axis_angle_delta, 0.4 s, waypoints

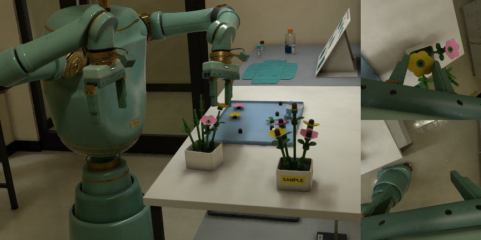R 361 -441 1083, 0 0 -100, 0 -100 0, 110. L 500 -55 990, 9 -38 -92, -49 -82 29, 44. Base. Camera 1047 -1427 1457, -42 84 -33, 90 42 -8

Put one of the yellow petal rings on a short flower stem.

right position: 0.0 0.0 0.0
left position: -0.2 -0.2 -0.9; rotation: 0.97 -0.23 0.12 0.5; gripper: 3.4
base: 0.0 0.0 0.0
